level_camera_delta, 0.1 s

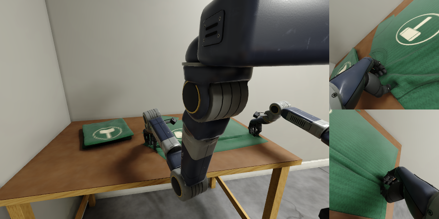R 534 441 856, 0 100 2, -16 -2 99, 5, tips 17 45 119, 21 63 123, 4 66 124, -12 67 122, -28 69 109. L -63 439 758, -1 100 2, 16 2 -99, 34, tips 15 -22 124, 21 -71 125, 4 -71 125, -13 -72 122, -28 -74 109. Base. Camera 1275, -1 30 95, 100 2 0

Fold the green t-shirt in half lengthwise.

R500501500500500500508t499491504i500502501m500499500r500496500l500496500 L500502500500500500506t500504501i500497501m500499500r500501500l500501500 B500500500
